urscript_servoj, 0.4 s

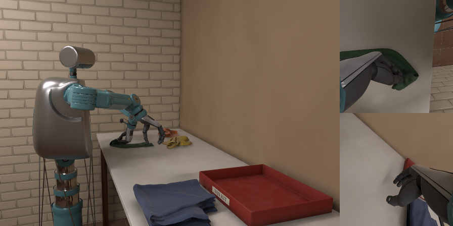R joints 59 96 -60 135 54 -62 63, 400 -395 183, 0 0 -100, 98 -21 0, 42, tips 16 19 124, 21 75 125, 4 75 125. L joints 85 33 -108 92 82 -93 6, 375 269 42, -50 75 -44, -24 36 90, 0, tips 16 -39 126, 22 -51 126, 5 -48 125. Torso joints 324. Base. Camera -40 -1695 520, 37 92 -14, 93 -37 1
servoj([1.0237, 1.6709, -1.0477, 2.3555, 0.9401, -1.0793, 1.1044]) # right
rq_move(144) # right
set_thumb([0.016, 0.019, 0.124]) # right
set_index([0.021, 0.075, 0.125]) # right
set_middle([0.004, 0.075, 0.125]) # right
servoj([1.4789, 0.5751, -1.8923, 1.6024, 1.4244, -1.6199, 0.1106]) # left
rq_move(255) # left
set_thumb([0.016, -0.039, 0.126]) # left
set_index([0.022, -0.051, 0.126]) # left
set_middle([0.005, -0.048, 0.125]) # left
set_torso([0.324])
set_base([0.000, 0.000, 0.0000])

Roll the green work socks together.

rq_move(143) # right
set_thumb([0.015, 0.019, 0.124]) # right
set_middle([0.004, 0.076, 0.125]) # right
servoj([1.4905, 0.6316, -1.8689, 1.6783, 1.3984, -1.5668, 0.1191]) # left
rq_move(207) # left
set_thumb([0.015, -0.028, 0.125]) # left
set_index([0.021, -0.066, 0.126]) # left
set_middle([0.004, -0.064, 0.125]) # left
set_base([0.000, 0.000, -0.0001])
